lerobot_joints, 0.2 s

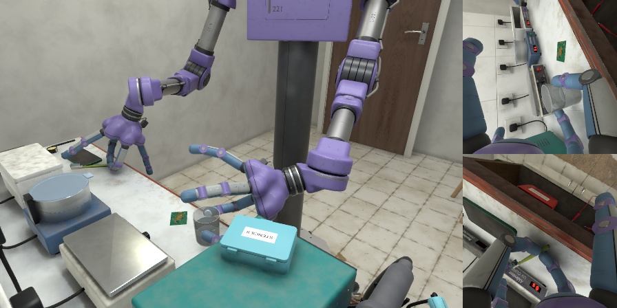R joints 1 22 99 28 -102 -13, 540 -498 767, 25 -42 -87, 70 70 -14, 1, tips 0 -10 163, 135 0 167, 0 11 163, -132 0 169. L joints 36 -7 43 89 -71 -28, 758 -67 843, 36 -88 -31, -74 -6 -67, 161, tips 0 46 175, 135 0 163, 0 -135 163, -54 0 179. Camera 1251 175 1231, -85 -31 -43, -33 94 -2
{"right_j1.pos": 0.5, "right_j2.pos": 21.6, "right_j3.pos": 98.7, "right_j4.pos": 27.8, "right_j5.pos": -102.4, "right_j6.pos": -12.6, "right_grip.pos": 1, "right_thumb_x.pos": 0.0, "right_thumb_y.pos": -10.1, "right_thumb_z.pos": 162.9, "right_index_x.pos": 134.9, "right_index_y.pos": 0.0, "right_index_z.pos": 166.8, "right_middle_x.pos": 0.2, "right_middle_y.pos": 10.6, "right_middle_z.pos": 163.4, "right_ring_x.pos": -131.6, "right_ring_y.pos": 0.3, "right_ring_z.pos": 168.8, "left_j1.pos": 35.5, "left_j2.pos": -7.5, "left_j3.pos": 42.9, "left_j4.pos": 89.0, "left_j5.pos": -71.1, "left_j6.pos": -28.4, "left_grip.pos": 83, "left_thumb_x.pos": 0.0, "left_thumb_y.pos": 46.0, "left_thumb_z.pos": 175.2, "left_index_x.pos": 135.0, "left_index_y.pos": 0.0, "left_index_z.pos": 163.1, "left_middle_x.pos": 0.0, "left_middle_y.pos": -135.0, "left_middle_z.pos": 163.2, "left_ring_x.pos": -53.7, "left_ring_y.pos": -0.2, "left_ring_z.pos": 179.4}

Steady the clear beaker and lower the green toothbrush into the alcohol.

{"right_j1.pos": -4.3, "right_j2.pos": 18.4, "right_j3.pos": 101.3, "right_j4.pos": 11.9, "right_j5.pos": -91.0, "right_j6.pos": -15.1, "right_grip.pos": 0, "right_thumb_x.pos": 0.0, "right_thumb_y.pos": -7.6, "right_thumb_z.pos": 161.9, "right_index_x.pos": 134.8, "right_index_y.pos": 0.0, "right_index_z.pos": 166.9, "right_middle_x.pos": 0.0, "right_middle_y.pos": 7.0, "right_middle_z.pos": 161.2, "right_ring_x.pos": -131.5, "right_ring_y.pos": 0.4, "right_ring_z.pos": 168.9, "left_j1.pos": 35.5, "left_j2.pos": -7.5, "left_j3.pos": 42.9, "left_j4.pos": 89.0, "left_j5.pos": -71.1, "left_j6.pos": -28.3, "left_grip.pos": 81, "left_thumb_x.pos": 0.0, "left_thumb_y.pos": 43.5, "left_thumb_z.pos": 174.4, "left_index_x.pos": 134.8, "left_index_y.pos": 0.0, "left_index_z.pos": 163.1, "left_middle_x.pos": 0.0, "left_middle_y.pos": -134.8, "left_middle_z.pos": 163.1, "left_ring_x.pos": -52.0, "left_ring_y.pos": 2.4, "left_ring_z.pos": 179.3}
